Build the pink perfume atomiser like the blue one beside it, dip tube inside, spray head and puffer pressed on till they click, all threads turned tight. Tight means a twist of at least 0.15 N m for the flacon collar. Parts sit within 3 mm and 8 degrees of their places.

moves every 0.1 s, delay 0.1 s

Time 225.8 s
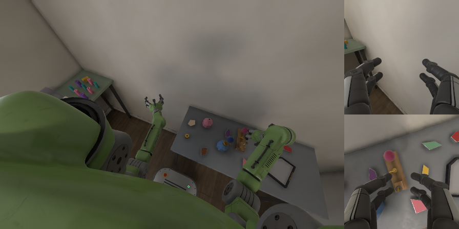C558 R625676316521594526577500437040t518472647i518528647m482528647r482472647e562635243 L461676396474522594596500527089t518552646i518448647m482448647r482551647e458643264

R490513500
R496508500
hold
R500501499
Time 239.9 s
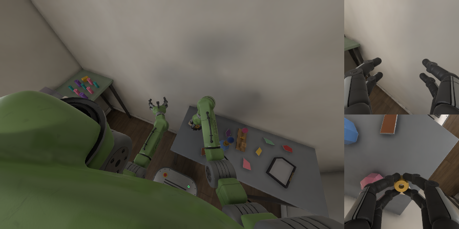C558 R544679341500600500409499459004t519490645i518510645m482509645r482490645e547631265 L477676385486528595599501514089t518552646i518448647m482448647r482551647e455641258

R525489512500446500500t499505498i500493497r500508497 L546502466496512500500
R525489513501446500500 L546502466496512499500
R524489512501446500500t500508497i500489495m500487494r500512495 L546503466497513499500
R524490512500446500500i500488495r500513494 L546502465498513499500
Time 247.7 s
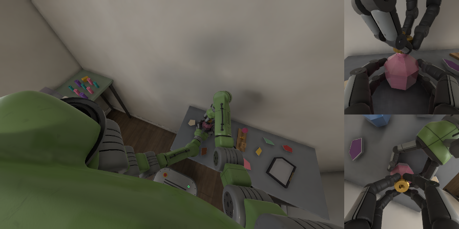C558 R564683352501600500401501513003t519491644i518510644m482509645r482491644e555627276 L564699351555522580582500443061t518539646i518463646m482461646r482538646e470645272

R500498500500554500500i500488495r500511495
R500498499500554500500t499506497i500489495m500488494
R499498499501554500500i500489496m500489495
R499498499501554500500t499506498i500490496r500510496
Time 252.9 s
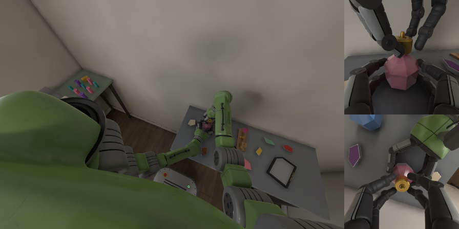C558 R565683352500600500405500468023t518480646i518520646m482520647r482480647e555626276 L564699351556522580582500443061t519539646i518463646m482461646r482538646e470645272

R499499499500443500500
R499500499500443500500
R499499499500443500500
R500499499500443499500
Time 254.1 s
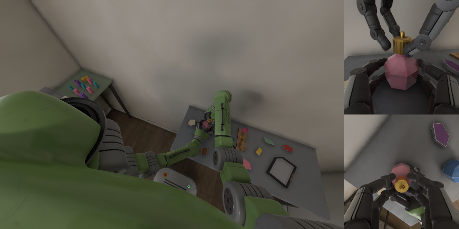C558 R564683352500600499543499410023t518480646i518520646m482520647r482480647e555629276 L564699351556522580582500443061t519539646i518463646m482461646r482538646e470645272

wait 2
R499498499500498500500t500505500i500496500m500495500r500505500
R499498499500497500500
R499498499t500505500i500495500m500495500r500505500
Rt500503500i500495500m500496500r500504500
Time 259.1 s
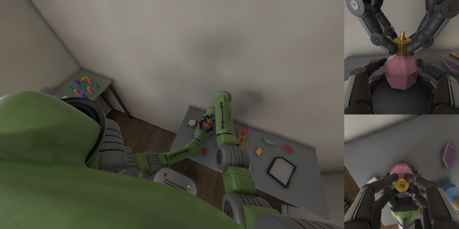C558 R564683352501600500578499437018t518482646i518517646m482516646r482484646e555618276 L564699351556522580582500443061t519539646i518463646m482461646r482538646e470644272

R500500499500498500500t500497500i500504500r500496500
R499500499500486500500t499500500i500501500m500501500
R499500499500472500500t500501500
R499500498500458500500r500501500
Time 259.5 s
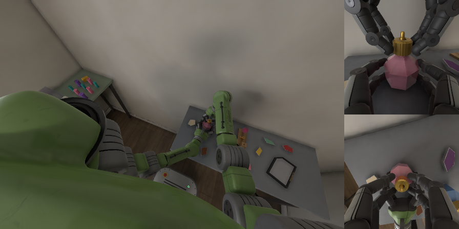C558 R564683352501600500589499454024t518480647i518520646m482520647r482480647e555618276 L564699351556522580582500443061t519539646i518463646m482461646r482538646e470644272

R500499498500449500500
R500499499500444501500
R500499499500443501500
R500499499500443500500
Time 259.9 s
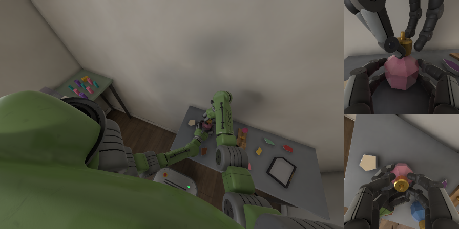C558 R564683352500600500596500529024t518480647i518520647m482520647r482481647e555620275 L564699351556522580582500443061t519539646i518463646m482461646r482538646e470644272

R499500499500443500500
R499499499500443500500e500508502 Le501499500
R500499499500443500500
R500499499500443500500
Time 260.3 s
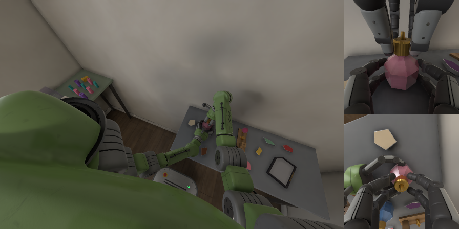C558 R564683352500600500535500594024t518480647i518520647m482520647r482481647e555623275 L564699351556522580582500443061t519539646i518463646m482461646r482538646e470644272

R500499499500443500500
R499500499500443500500
R499499499500443500500
R499499499500443500500
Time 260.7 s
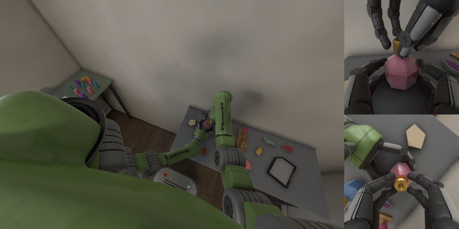C558 R564683352500600500455500589024t518480647i518520647m482520647r482481647e555624275 L564699351556522580582500443061t519539646i518463646m482461646r482538646e470644272

R500499499500443500500
R500499499500443500500
R500499499500443500500
R499499499500442500500
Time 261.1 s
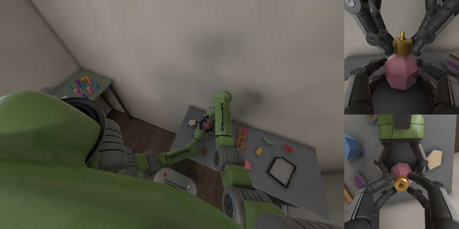C558 R564683352500600500407500538024t518480647i518520647m482520647r482481647e555626276 L564699351556522580582500443061t519539646i518463646m482461646r482538646e470644272

R499500499500443500500
R499499499500443500500
R500499499500443500500
R500499499500443500500
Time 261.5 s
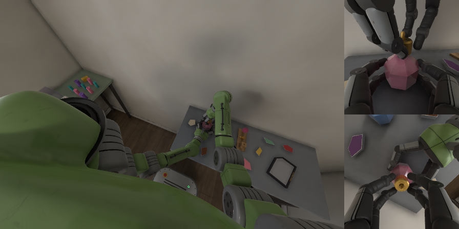C558 R564683352500600500409500458024t518480647i518520647m482520647r482481647e555627276 L564699351556522580582500443061t519539646i518463646m482461646r482538646e470644272

R500499499500443500500
R499499499500443500500
R499499499500443500500
R499500499500443500500
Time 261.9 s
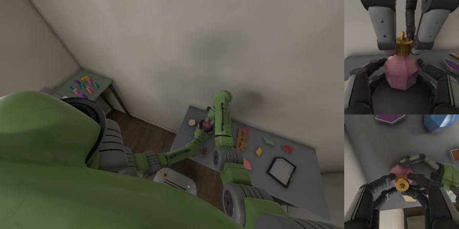C558 R564683352500600499469499405024t518480647i518520647m482520647r482481647e555628276 L564699351556522580582500443061t519539646i518463646m482461646r482538646e470644272

R500499499501444500500
R500499498501452500500
R500499498500463500500
R499499499500479500500
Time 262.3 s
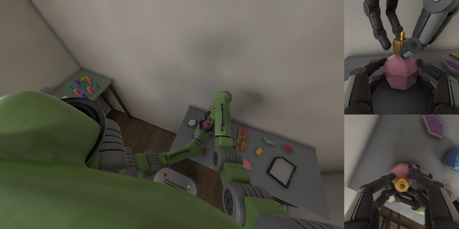C558 R564683352500600500536500407024t518480647i518520647m482520647r482481647e555629276 L564699351556522580582500443061t519539646i518463646m482461646r482538646e470644272

R499499500500492500500
hold
hold
R500499499500498500500t500503500i500497500m500496500r500503500
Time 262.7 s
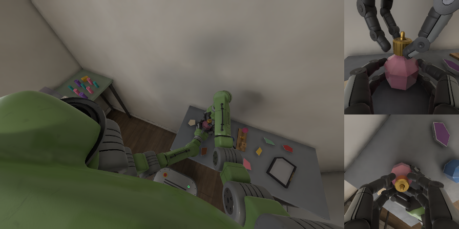C558 R564683352500600500543500410023t518480647i518520647m482520647r482481647e555629276 L564699351556522580582500443061t519539646i518463646m482461646r482538646e470644272

R500499499500497500500t500506500i500495500m500494500r500505500
Rm500494500r500505500
Rt500506500i500495500m500494500r500505500
Rt500501500i500499500m500498499r500501500
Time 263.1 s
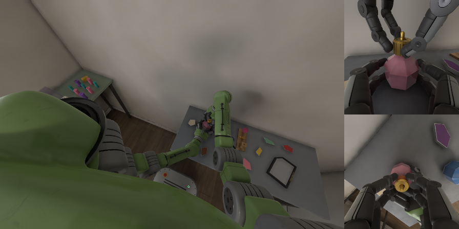C558 R564683352500600499545499411011t518487647i518514647m482515648r482486647e555629276 L564699351556522580582500443061t519539646i518463646m482461646r482538646e470644272

R499499499501502500500t500506497i500491496m500489495r500509496
R499499499501513500500t500510495i500486494m500483492r500515493
R499499499500527500500t500508496i500489495m500487494r500512495
R500498499500540500500t500510495i500486493m500484492r500515493
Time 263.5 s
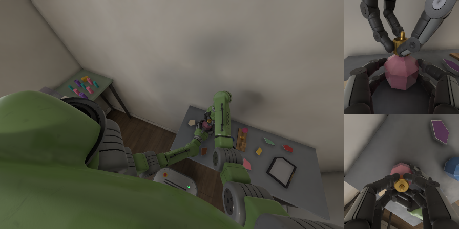C558 R564683352500600500521500402004t519490645i518511645m482511645r482490645e555629276 L564699351556522580582500443061t519539646i518463646m482461646r482538646e470644272

R500498499500550500500t500510495i500484493m500482492r500516492
R500499499500554500500t500512495i500483492m500481491r500518491
R499499500500555499500t499514493i500479489m500477488r500522488
R499498500500555499500t499515492i500477487m500475486r500525486
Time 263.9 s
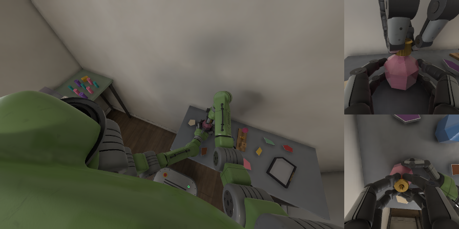C558 R564684352500600500447500415001t519492644i518510644m482509645r482490645e555627276 L564699351556522580582500443061t519539646i518463646m482461646r482538646e470644272

R499498499500555500500
R500498499501556500500t499513493i500479489m500477488r500523488
R500498499501556500500t499512494m500478489r500521489
R500498499500555500500i500481490m500479489
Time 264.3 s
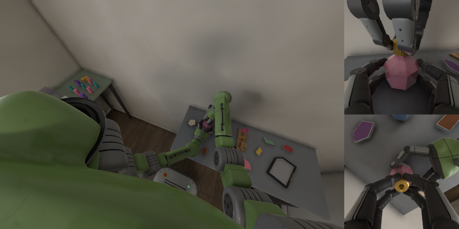C558 R564684352500600500402500479001t519492644i518509644m482509645r482490645e555626275 L564699351556522580582500443061t519539646i518463646m482461646r482538646e470644272

R500498500500555500500t499511494m500480489r500520489
R499499500500555500500i500482491m500481490r500519490e500497502
R499499499500555500500 Lt500467490i501545483m501546484r501454483
R499498499500555500500i500483491
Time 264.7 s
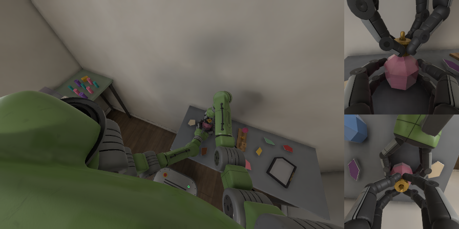C558 R564684352500600500411500546001t520492644i518509644m482509645r482490645e555624275 L564699351556522580582500443061t519539646i518463646m482461646r482538646e470644272

R500498499500555500500t499510495
R500498499500555500500r500519491
R500498499500555500500
R499499499500556500500
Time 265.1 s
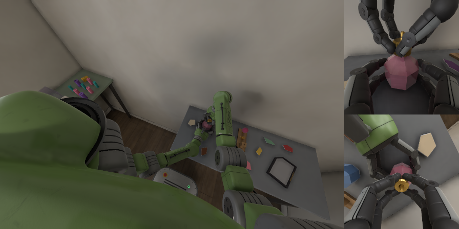C558 R564684352500600500470500595001t520492644i518509644m482509645r482490645e555622275 L564698351556522580582500443061t519539646i518463646m482461646r482538646e470644272

R499499499500556500500e500496501
R499498499500555499500i500484492m500482491r500518491
R500498499500555500500
R500498499501555500500
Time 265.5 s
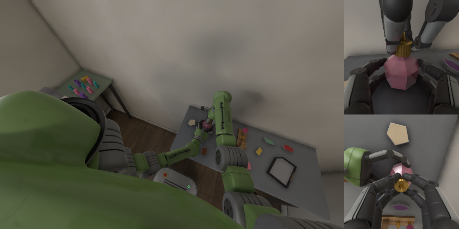C558 R564684352500600500548500588001t519492644i518509644m482509645r482490645e555619275 L564698351556522580582500443061t519539646i518463646m482461646r482538646e470644272

R499499499500555500500
R499499500500556500500e500495502
R499498500500556500500
R500498499501555499500
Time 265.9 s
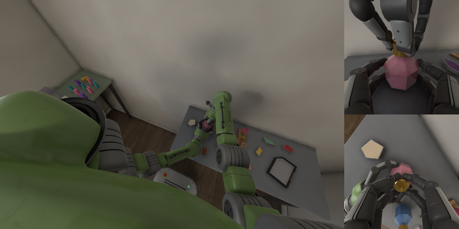C558 R564684352500600499596500527001t519492644i518509644m482509645r482490645e555617276 L564698351556522580582500443061t519539646i518462646m482461646r482538646e470644272

R500498499501554499500
R499499499500546500500
R499499499500536500500t499507496i500487494m500486493r500514493
R499498500500521500500t499505498i500491496m500489495r500511495
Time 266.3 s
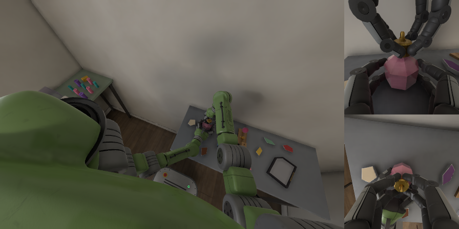C558 R564684352500600500593500463001t519492644i518509644m482509645r482490645e555615276 L564698351556522580582500443061t519539646i518462646m482461646r482538646e470644272

Rt499507497i500489495m500487494r500513494
Rt499510495i500484492m500482491r500517491
Rt499513494i500482491m500479489r500520490
Rt499512494r500519490
R500498499501498500500t499507496i500488494m500486493r500513493e500503500
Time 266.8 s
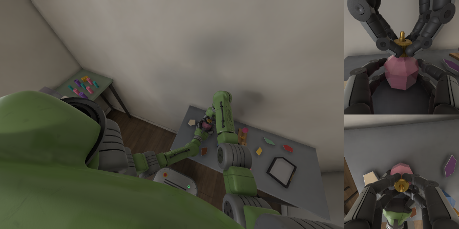C558 R564684352500600500590500457001t519492644i518509644m482510645r482491645e555614276 L564698351556522580582499443061t519539646i518462646m482461646r482538646e470644272

R500498499501497500500t499496500i500500499m500499499r500500499e500503500
R500498499500497500500t499490502i500509502m500509502r500491502e500502501
Rt499489502i500511502m500510502r500490502
R499499499t500490502i500511502m500510501r500490502
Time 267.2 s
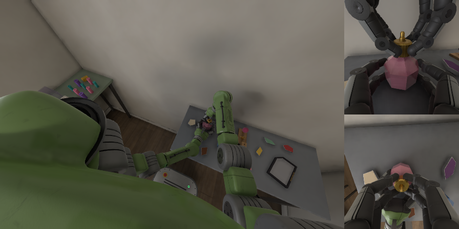C558 R564683352500600500592500460016t518483646i518515646m482516646r482484646e555615276 L564698351556522580582500443061t519539646i518463646m482461646r482538646e470644272

R499500499500499500500t500496501i500506501m500508501
R499500498500491500500i500501500m500502500r500498500
R500500498500481500500t500501500i500499500m500499500r500501500
R500500498500470500500
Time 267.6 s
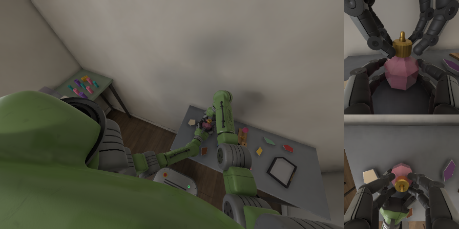C558 R564683352500600500597500477024t518480647i518520646m482521647r482480647e555615276 L564698351556522580582500443061t519539646i518463646m482461646r482538646e470644272

R499499499500464500500t500501500
R499499499500461500500
R499499499500461500500
R500500499500466500500
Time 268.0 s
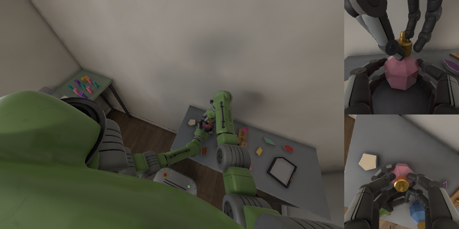C558 R564683352500600500597500526023t518480647i518520646m482520647r482481647e555617275 L564698351556522580582500443061t519539646i518463646m482461646r482538646e470644272

R500499499500474500500
R500499499500485500500
hold
hold
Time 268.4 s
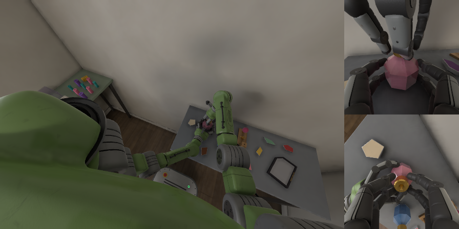C558 R564683352500600500587500549023t518480647i518520646m482520647r482481647e555617276 L564698351556522580582500443061t519539646i518463646m482461646r482538646e470644272

hold
R499499499500499500500t500505500i500496500m500495500r500505500
R499498499500497500500 Li501545483m501546484r501455483
Rt500505500i500496500m500495500r500505500 Li501545483m501546484r501455483
Rt500504500i500496500m500495500r500505500 Li501545483m501546484r501454483
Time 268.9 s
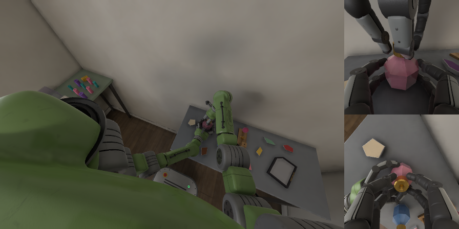C558 R564683352500600500586500551016t518485647i518517646m482516647r482484647e555617276 L564698351556522580582500443061t519539646i518463646m482461646r482538646e470644272

Rt500503500i500496500m500496500 Li501545483m501546484r501454483
R500499499500502500500t500503499i500497499m500496498r500505498 Li501545483m501546484r501454483
R500499499500510500500t500508496i500489495m500488494r500513494 Li501545483m501546484r501455483
R500499499501521500500t500512494i500484493m500483492r500518491 Li501545483m501546484r501455483
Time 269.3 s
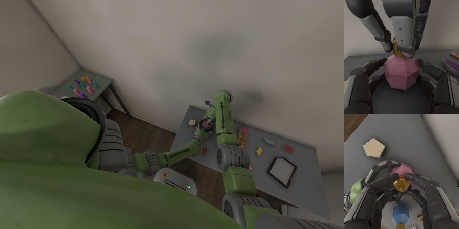C558 R564683352500600499587500549009t518488647i518513646m482513646r482487647e555617276 L564698351556522580582500443061t519539646i518463646m482461646r482538646e470644272

R500499499501532500500t500510495i500487494m500486494r500515493 Li501545483m501546484r501454483
R499499499500538500500t500511495i500486494m500483493r500516493e500499502 Li501545483m501546484r501454483e501499500
R499499500500535500500t500513494i500483491m500479490r500520490 Li501545483m501546484r501455483
R499499500500528500500t499512494i500482490m500477488r500523488 Li501545483m501546484r501455483
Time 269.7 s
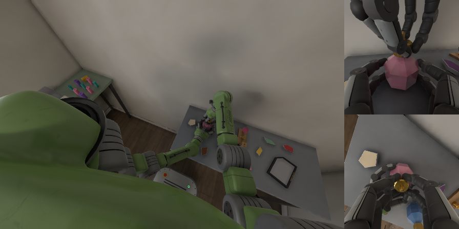C558 R564683352500600500600500506000t519493644i518508644m482512645r482490645e555616276 L564698351556522580582500443061t519539646i518462646m482461646r482538646e470644272

R499498500500517499500 Li501546483m501546484r501455483
Rt499509495i500484492m500479490r500520490 Li501546483m501547484r501455484
R500499499501503500500t499508496i500486493m500481491r500519491 Li501546482m501547483r501455483
Ri500487493m500482491r500518491 Li501547482m501548483r501456484
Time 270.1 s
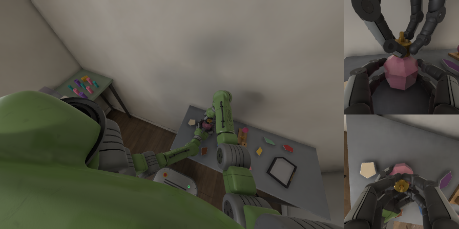C558 R564683352500600499599499488000t519494644i518508644m482511645r482490645e555616276 L564698351557522579581500441061t519538646i518462647m482460647r482537646e469644272

Rt499507497i500488494m500483492r500517492 Li501547482m501548483r501455484
R499498499500501499500r500516492 Li501547482m501548483r501455484
R499498499500498499500t499502498i500494496m500489495r500511495 Li501547482m501548483r501455484
R499499499500494500500t499494501i500504500m500500499r500500499 Li501547482m501548483r501455484
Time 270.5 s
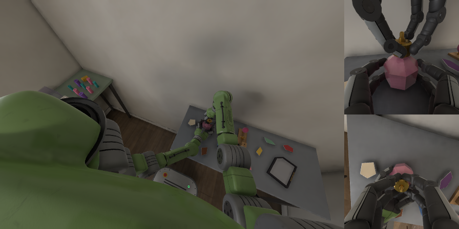C558 R564683352500600500599500490000t519493644i518508644m482511645r482489645e555616276 L564698351557522579581500442061t519538646i518462647m482461647r482537646e469644272

R500499499t499488502i500511502m500507501r500492501 Li501547482m501547483r501455484
Rt499488503i500512503m500508502r500491502 Li501547482m501547483r501455483
Rt499489503i500511503m500508502r500491502 Li501547482m501547483r501455483
Rt500496501i500504501m500504501r500495501 Li501547482m501547483r501455483
